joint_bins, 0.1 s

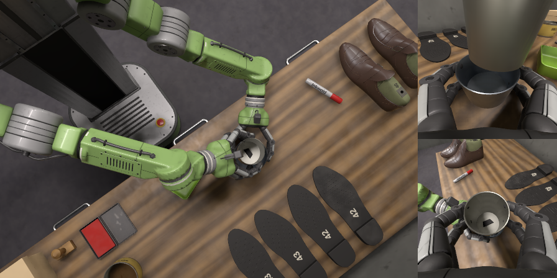R joints -39 2 65 20 48 -53 61, 522 287 970, 26 73 -63, 93 -37 -4, 61, tips 19 -40 146, 18 38 146, -18 39 146, -18 -40 146. L joints 44 0 33 27 105 -92 0, 528 303 834, 73 -62 -29, -64 -77 0, 91, tips 18 55 146, 18 -53 146, -18 -51 146, -18 51 146. Torso joints 796. Camera 529 150 1887, -11 7 -99, 59 81 0

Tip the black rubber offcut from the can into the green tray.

134 104 140 137 146 134 139 94 128 128 128 128 128 128 128 128 128 128 128 128 128 128 128 128 128 128 128 154 128 128 128 128 128 128 128 128 128 128 128 128 128
